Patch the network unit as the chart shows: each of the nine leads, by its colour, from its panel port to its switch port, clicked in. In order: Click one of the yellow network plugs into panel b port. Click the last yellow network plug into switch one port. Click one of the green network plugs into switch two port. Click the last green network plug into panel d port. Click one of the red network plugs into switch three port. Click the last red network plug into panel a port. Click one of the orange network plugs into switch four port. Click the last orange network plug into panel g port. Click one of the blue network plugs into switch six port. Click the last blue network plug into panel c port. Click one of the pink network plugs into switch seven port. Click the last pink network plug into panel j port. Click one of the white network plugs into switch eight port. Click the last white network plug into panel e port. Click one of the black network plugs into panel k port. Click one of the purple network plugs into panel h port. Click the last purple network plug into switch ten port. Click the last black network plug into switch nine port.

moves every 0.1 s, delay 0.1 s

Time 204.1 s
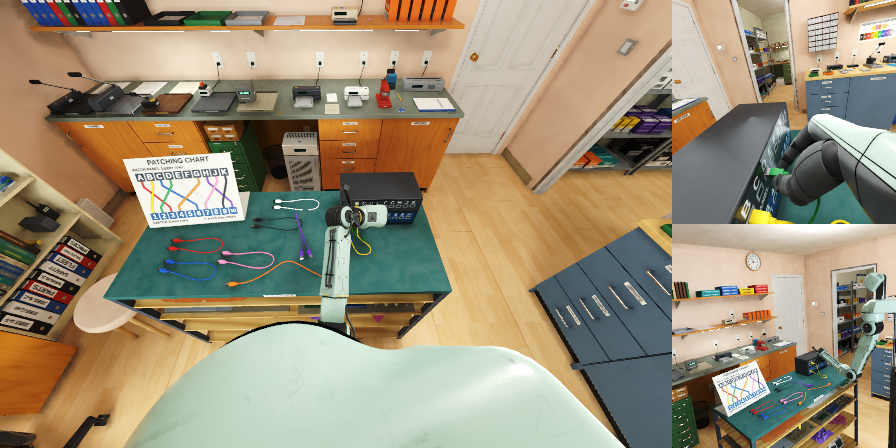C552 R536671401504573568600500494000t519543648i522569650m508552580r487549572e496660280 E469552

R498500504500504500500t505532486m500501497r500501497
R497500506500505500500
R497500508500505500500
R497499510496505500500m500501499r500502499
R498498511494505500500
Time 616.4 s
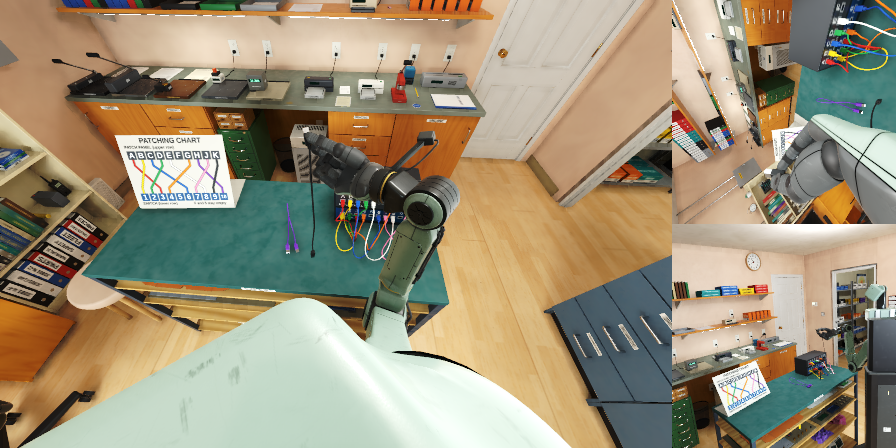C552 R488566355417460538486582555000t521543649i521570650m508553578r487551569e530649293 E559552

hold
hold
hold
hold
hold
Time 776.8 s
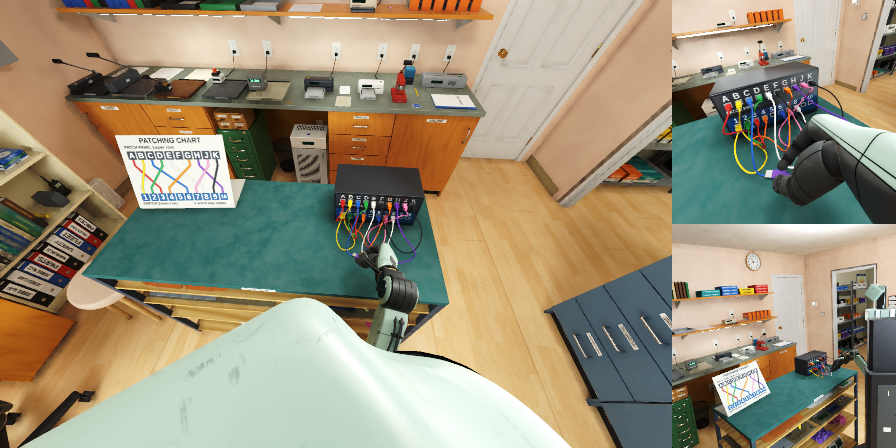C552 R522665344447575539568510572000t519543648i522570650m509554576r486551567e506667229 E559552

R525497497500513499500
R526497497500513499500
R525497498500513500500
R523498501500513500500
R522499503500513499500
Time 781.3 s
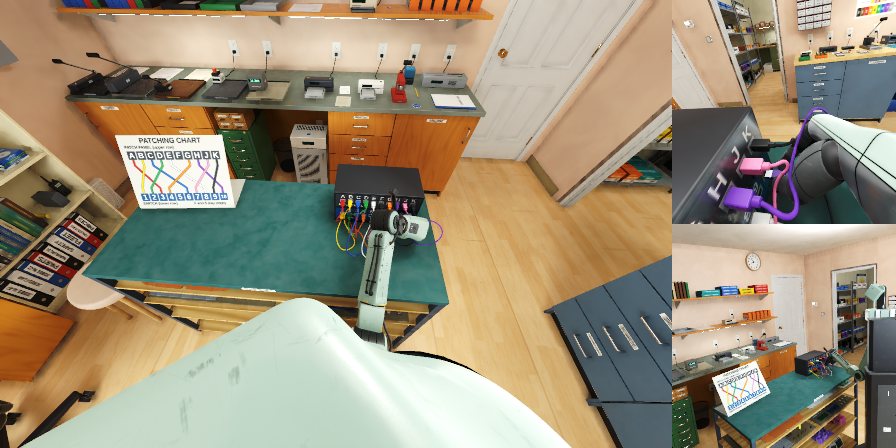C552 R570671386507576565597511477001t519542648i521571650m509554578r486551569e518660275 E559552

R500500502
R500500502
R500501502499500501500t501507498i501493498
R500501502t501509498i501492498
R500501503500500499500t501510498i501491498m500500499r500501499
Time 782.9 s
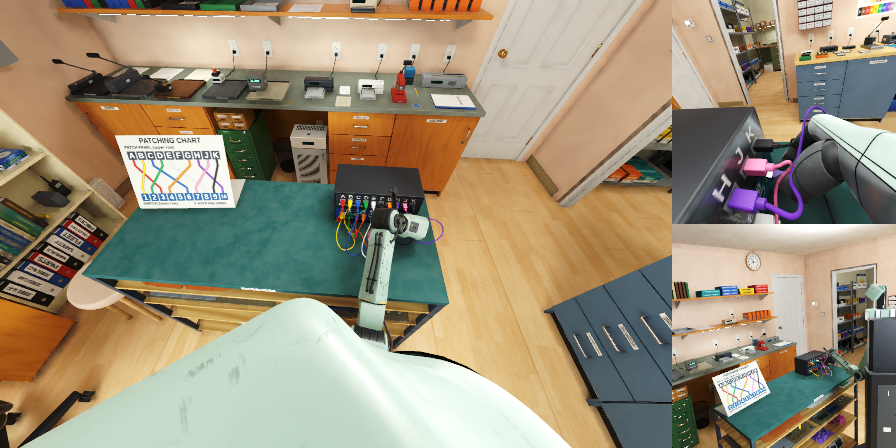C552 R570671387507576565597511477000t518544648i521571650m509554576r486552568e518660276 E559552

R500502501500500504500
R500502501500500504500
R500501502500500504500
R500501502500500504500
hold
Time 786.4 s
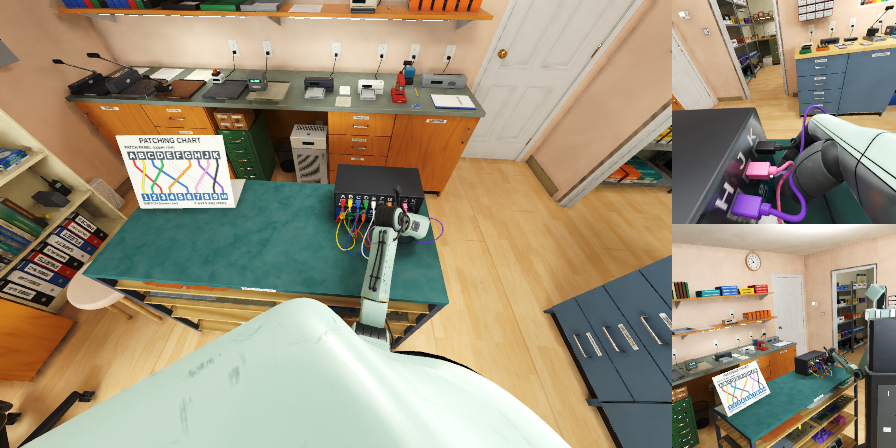C552 R570671389502576565596517477000t517544648i521571650m509554576r486552568e520659278 E559552

R499503505499500496500
hold
R499502505
R499502505499500499500
R499502505499500497500
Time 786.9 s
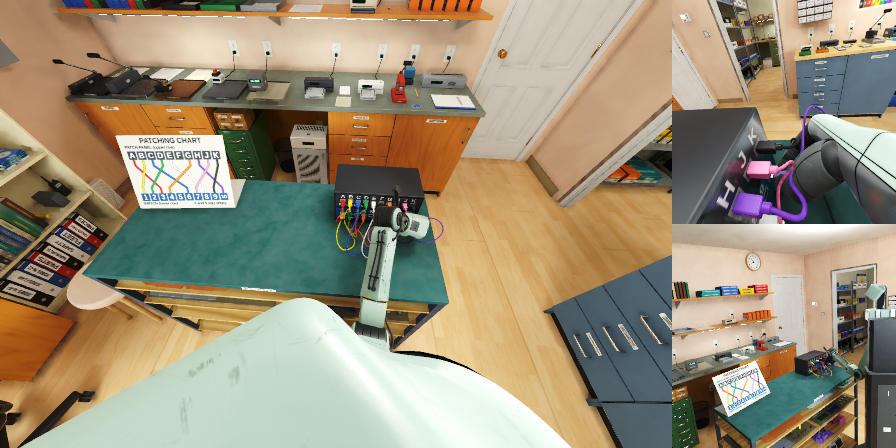C552 R570671389505576565596515476000t517544648i521571650m509554576r486552568e519659278 E559552

hold
hold
hold
R499502504500500501500
R499502503500500503500
R499502503499500504500
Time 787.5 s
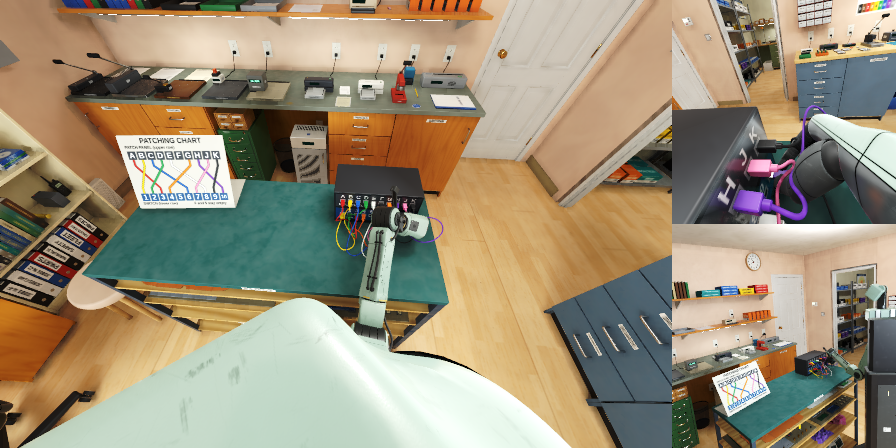C552 R570671389506575565596513476000t517544648i521571650m509554576r486552568e519659278 E559552

R499502503499500504500
R499502503500500504500
R500503504
R499503504499499499500
R499502504499499497500
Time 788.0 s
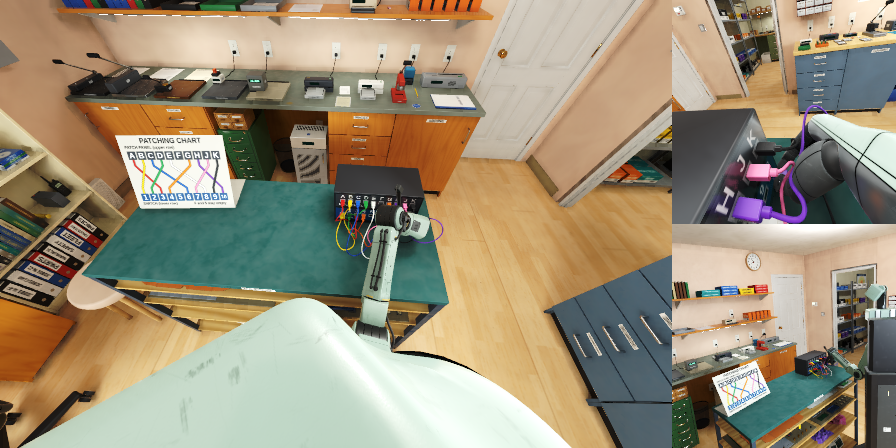C552 R570671389502575566595519476000t517544648i521571650m509554576r486552568e520659279 E559552

R499502504500500499500
R499502504500500502500
R499502504499500501500
R499503504499500498500
hold
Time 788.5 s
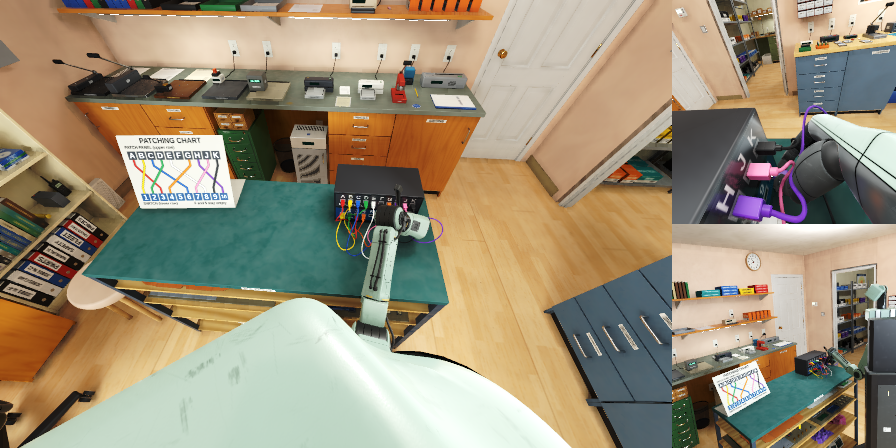C552 R570671389502576565596517476000t517544648i521571650m509554576r486552568e519659279 E559552

R499502504500500501500
hold
hold
hold
R500502503
R500501501
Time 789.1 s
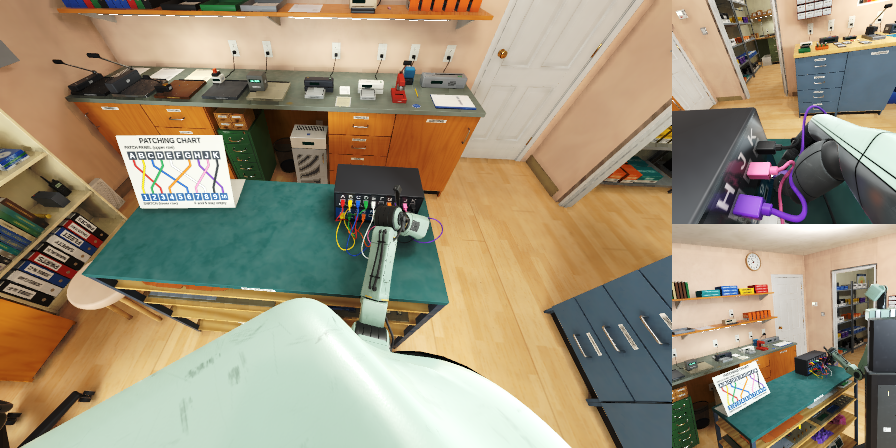C552 R570671389503575566596517476000t517544648i521571650m509554576r486552568e519659279 E559552

hold
hold
hold
Rt503507498i502491497m500500502r500499502
Rt502497500i500501499m500496505r500499506
Rt502490500i499507500m499499511r500497511
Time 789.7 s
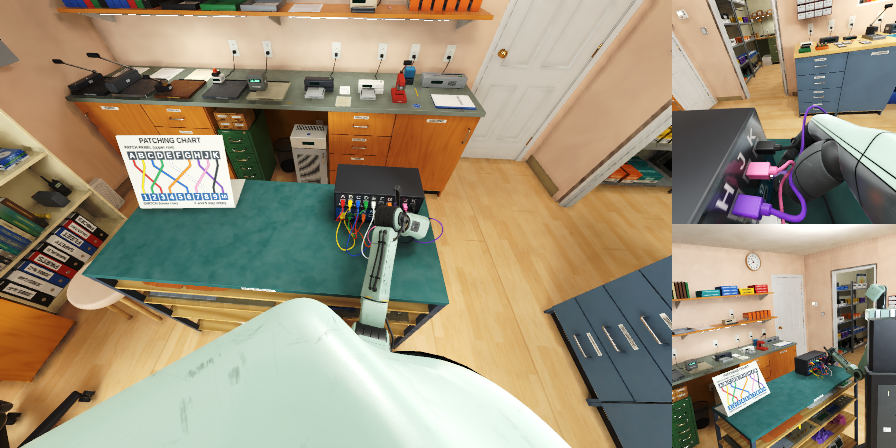C552 R570671388503575566596517476000t518544648i522571650m509554577r486551569e519659278 E559552

Rt502490500i499508500
Rt501490501i499507501m500501506r500499506
R500500500499500500500i499504500m500500503r500500502
Rt501496500m500500502
Rt501498500
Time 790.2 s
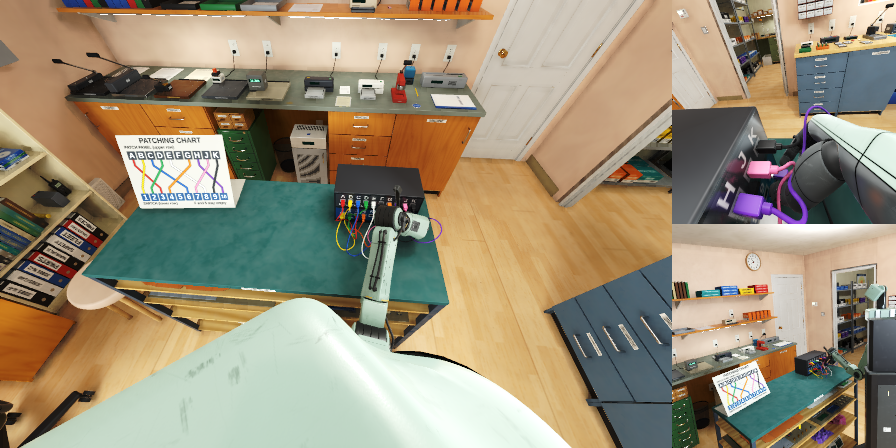C552 R570671388503576565596517477015t519532649i520580650m508552589r486548580e519659278 E559552

Rt501499500
R500501501t500505499i500497499
Rt500511498i501492498m500500497r500500497
Rt501514497i502488497m500500496r500500496
R501500500500500504500m500500496
R502500500501500508500t501506499m500500496r500500497
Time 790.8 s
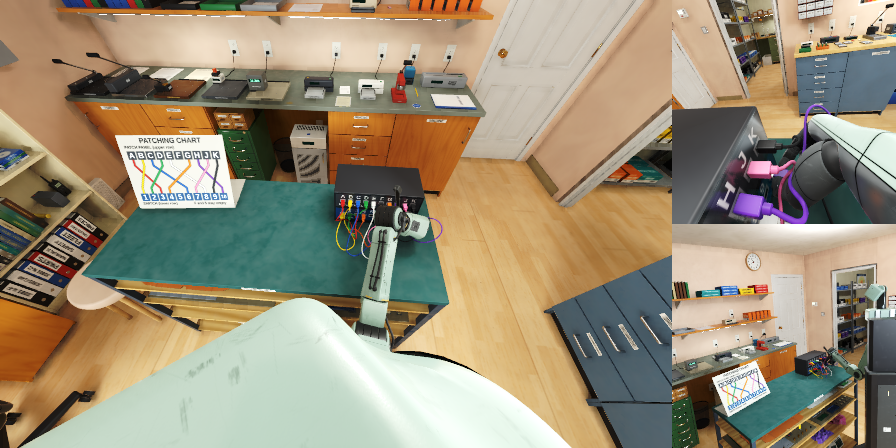C552 R570672388502576565596518477001t520542646i522572648m508552586r486549577e519659278 E559552

R502500500501500510500t500499501i500501501m500500496r500500497
R503500499501501513500t500498501i499502501m500500496r500500497
R504501499502501516500t500498501i499502501m500500496r500501497
R504501500502500517500m500501499
R504501499502500517500t500497501i499503501m500500502r500501500
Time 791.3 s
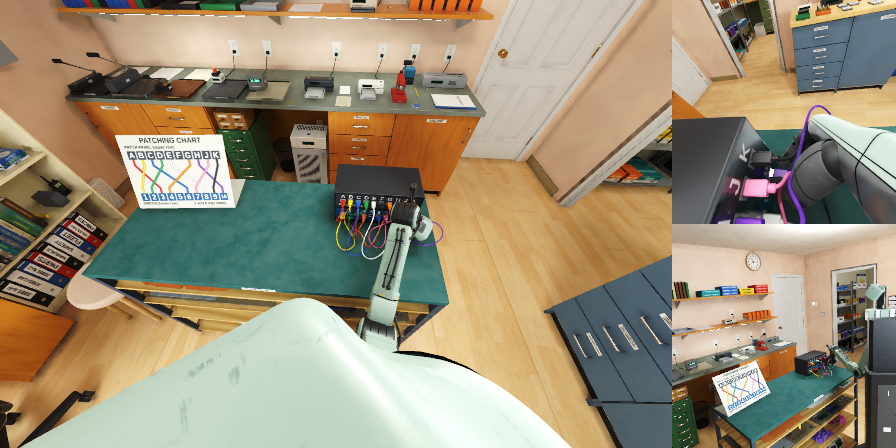C552 R571672388485572568588540477004t519540648i521574649m508553580r486549572e524658280 E559552

R504502498502501518500m500500505r500500503
R504502498501501518500t500494501i499505501m500500508r500499507
R505501499502500518500t501494501r500499507
R505502499502500518500t501495500i499503500m500499504
R504501499502501518500i500501500m500500502
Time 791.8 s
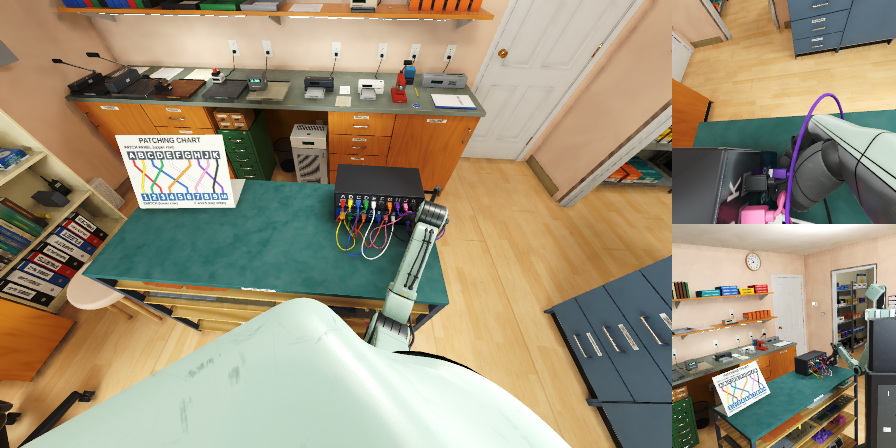C552 R571672388464561571570567478014t518532649i520579650m508553588r486548579e531655281 E559552

R503501498501501518500t502499500i500499500
R503502498501501518500t502500500
R504503499502500518500t501504499i500497499
R504503499502500518500t501509498i501493498m500500497r500500498
R503503498501501519500t501511498i501491498m500499496r500500496
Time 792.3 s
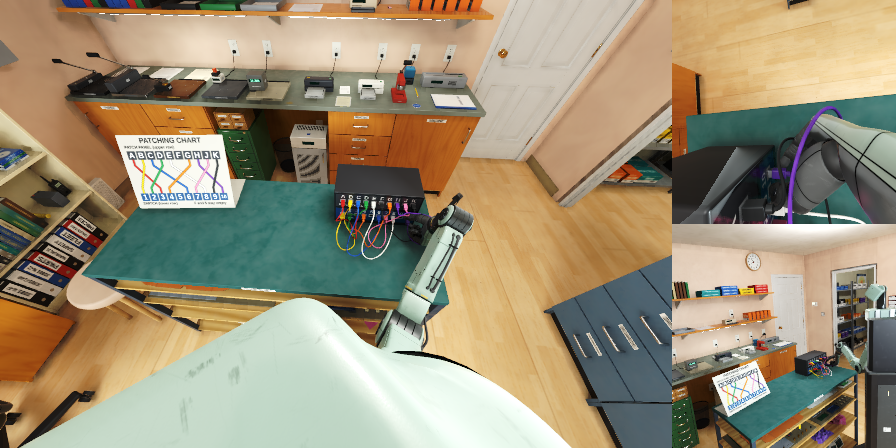C552 R572673388448544574545587480013t519533648i521578650m508552589r486549580e539653282 E559552

R502503499501501518500t501511498i501491498m500500496
R502502499502501517500m500500496r500500496
R502502498501501517500t500500501i500499500m500500496r500500497
R501502499501500516500t500493502i499506502m500500496r500500497
R501502499501500513500t500495502i499505502m500501499r500501499
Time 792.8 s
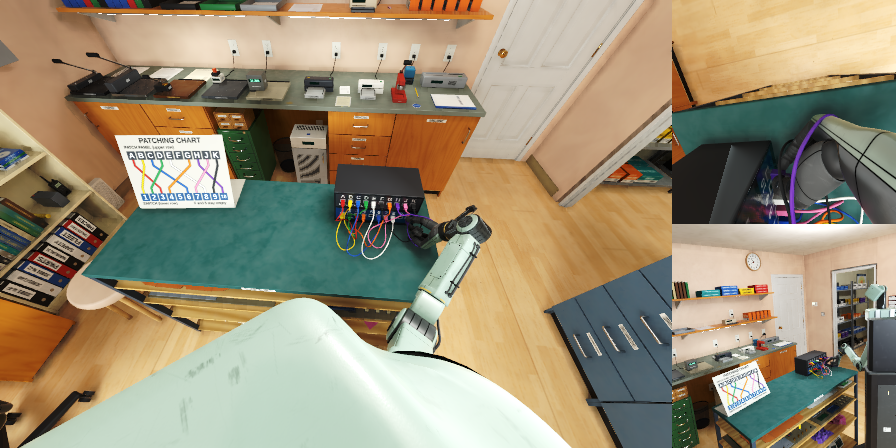C552 R572673387439523576514597481001t519541647i522571649m509552582r486549574e545651282 E559552

R501502499501500510500i499503501m499500503r500501502
R502502498500501508500t501500500m499500505r500500504
R502501499500500505500t501501500i500499500
R501501499m500500503r500499503
R501501499500500501500i500499500
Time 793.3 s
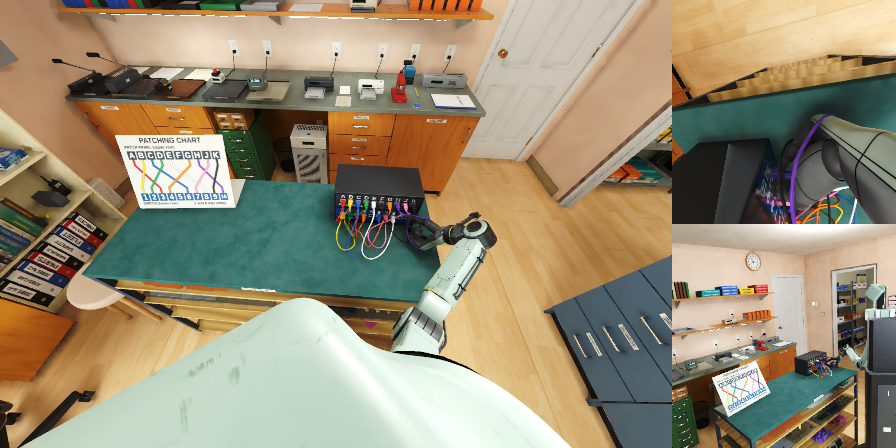C552 R572673387437513576500598482007t519538649i521575650m508552586r486549576e549649282 E559552

Rm500500502
hold
Rt501503499i501497499
Rt502513496i502487496m500500498r500501499
Rt503524492i504476491m500500496r500500497
Rt504529488i505471487r500500496
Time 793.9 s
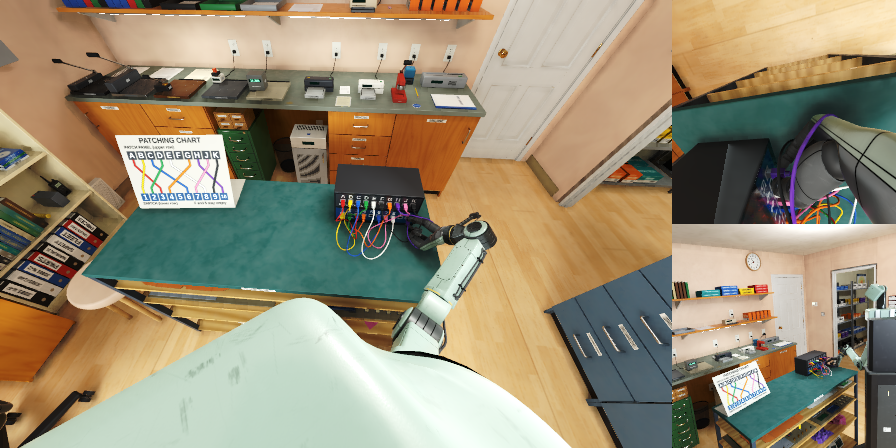C552 R572673387437513577499598482000t519542647i522571649m508552588r486548578e549649282 E559552

Rm500500496r500500497
Rt504528488m500500496r500501497
Ri504472487m500500496r500501497
Rt504528488m500500496r500501497
Ri504471487m500500496r500501497
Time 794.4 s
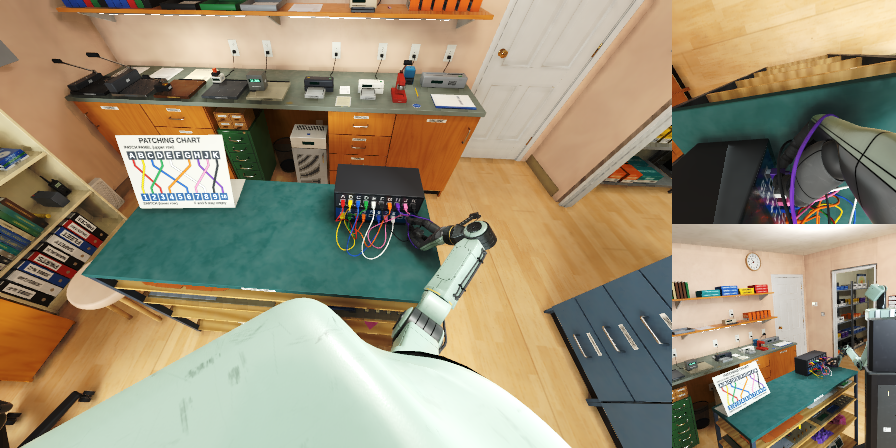C552 R572673387437513577499598482000t520545647i523569649m508552581r486549572e549649282 E559552

R501500500
R500500502498500500500t504529488m500501498r500501497
R500499505495500501500i505470486r500501498
R499498507495502501500
R498498508495503500500
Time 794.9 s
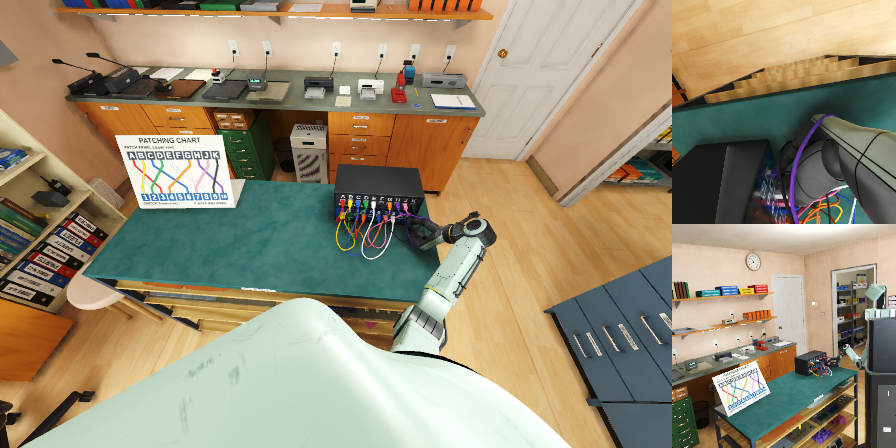C552 R572673388437516576499598479000t518545647i522569649m508553576r486551568e549648284 E559552

R499499510495500501500
R501499511494497501500
R502498512493493501500
R502498511493492502500
R500498509497499500500
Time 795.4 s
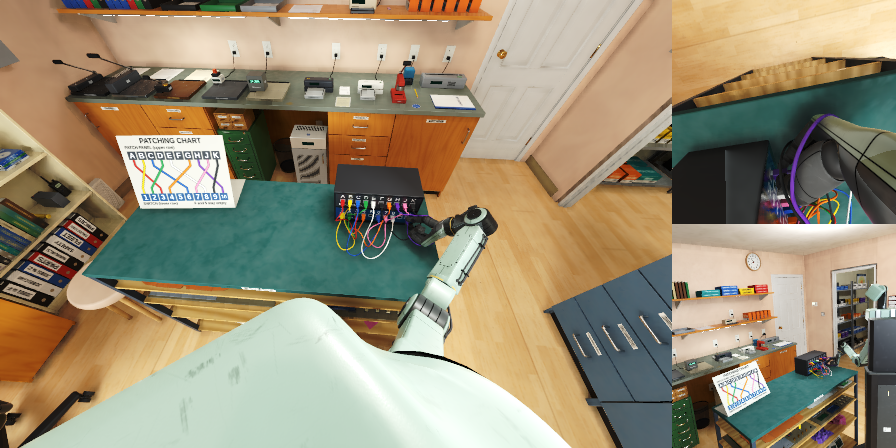C552 R572673390435523572498595468000t515547646i521571650m508553576r486551568e553642291 E559552

R496498508500506498500
R493499506502509498500t509526489i506467485m500501499
R493501506502508498500
R496500507501501500500
R499500508500494501500
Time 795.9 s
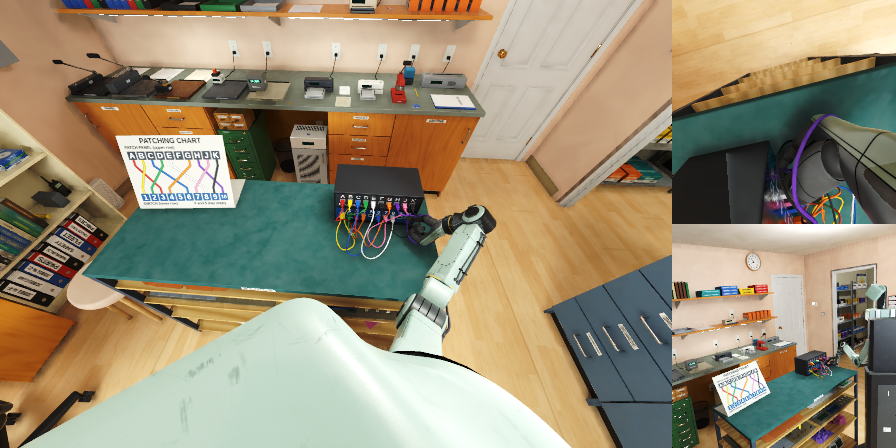C552 R572673390441526576497594466000t514549646i522571650m508554576r486551568e550645289 E559552

R501499509499491501500
R501498508499492501500
R499500507500498500500
R496501505502505499500
R493500504502509498500t509526489i505466484
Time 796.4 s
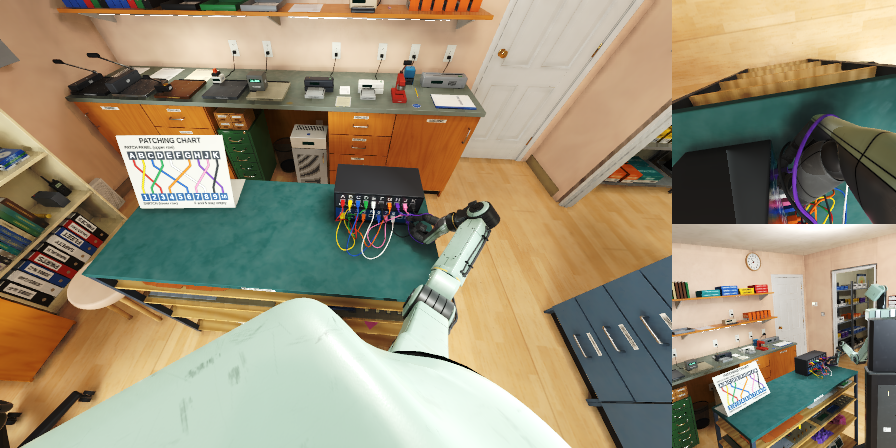C552 R573673390433525570498593464000t514549646i522571650m508554575r486551568e554640293 E559552

R492500504502509498500
R496500505501501500500
R499500506500494501500
hold
R498499506500498500500
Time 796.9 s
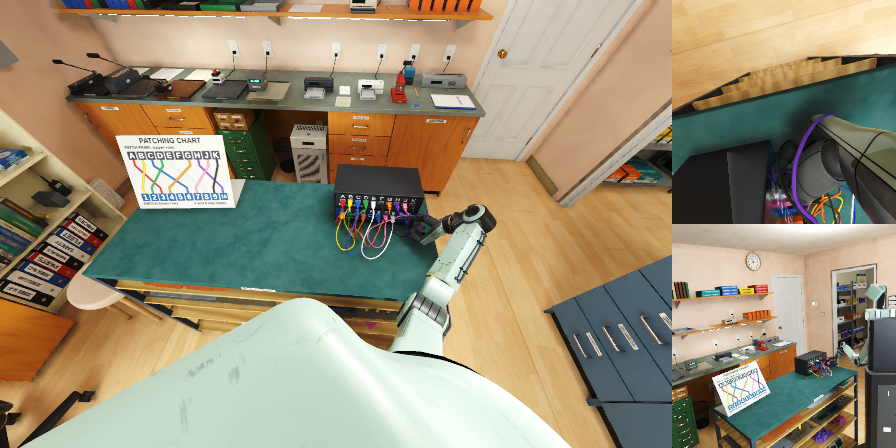C552 R572673391438525574497594466000t514549646i523571650m508554575r486551568e552643291 E559552

hold
hold
R498500506
hold
R498500507
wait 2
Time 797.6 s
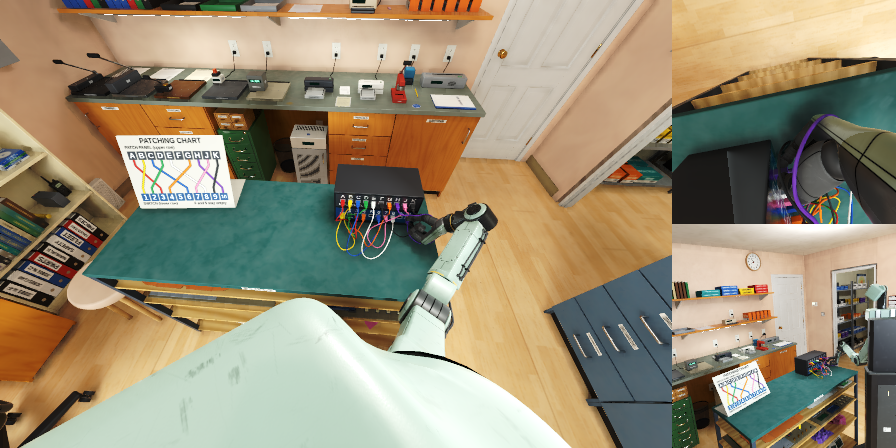C552 R572673391437525573497594465000t514549646i522571650m508554575r486551568e553642292 E559552

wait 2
R498501504503500500500
R498501501506500499500
R499502498508500499500
R500502497507500499500
R500501497504500500500
